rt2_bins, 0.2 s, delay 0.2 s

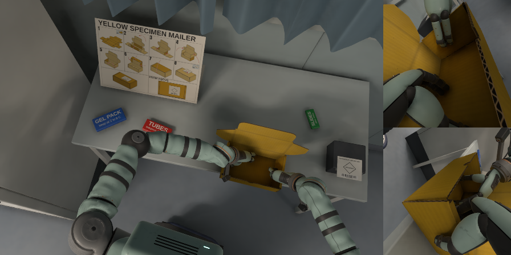R 508 -233 839, 47 -5 -88, -3 100 -7, 13, tips 12 28 103, 17 53 104, 3 53 103. L 502 -87 814, 1 0 -100, -62 79 -1, 65, tips 14 -1 104, 17 -78 105, 3 -78 105. Base. Camera 130 -23 2070, 33 13 -94, 37 -93 0

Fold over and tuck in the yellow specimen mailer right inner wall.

0 127 128 129 128 128 128 255 128 129 128 128 127 128 128 127 129 128 128 128 128 128 128 50 128 128 128 128 128 128 128 128 128 128 128 128
